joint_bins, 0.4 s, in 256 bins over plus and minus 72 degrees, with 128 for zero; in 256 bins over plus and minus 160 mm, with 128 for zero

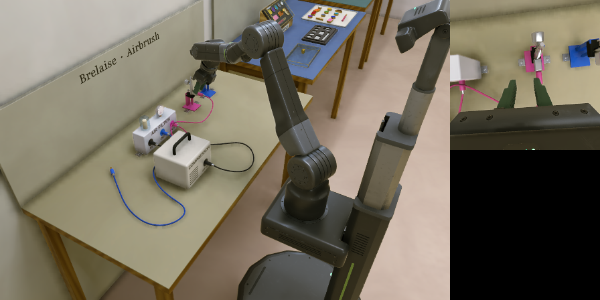R joints 21 44 63 10 50 -25, 676 -276 130, 40 -1 -92, -1 -100 0, 31. Torso joints 432. Base. Camera -162 957 998, 38 -67 -63, -87 -50 1

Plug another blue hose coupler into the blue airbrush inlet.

112 120 137 118 124 157 71 128 128 128 128
